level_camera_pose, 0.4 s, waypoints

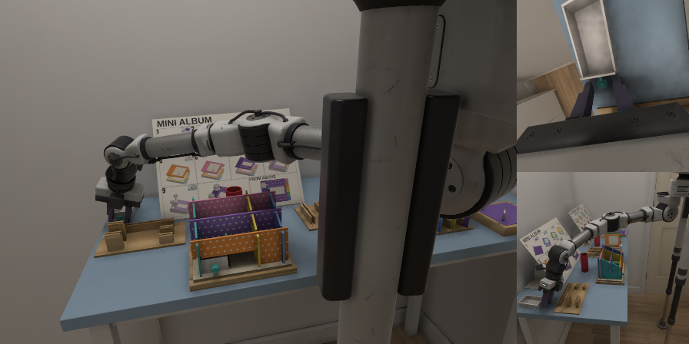R -406 422 820, -31 92 24, 95 29 11, 32. Base. Camera 443, -2 34 94, 100 5 0
R399605455469592524595529511032 B500500500

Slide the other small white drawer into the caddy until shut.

R398606455469592524595529511000
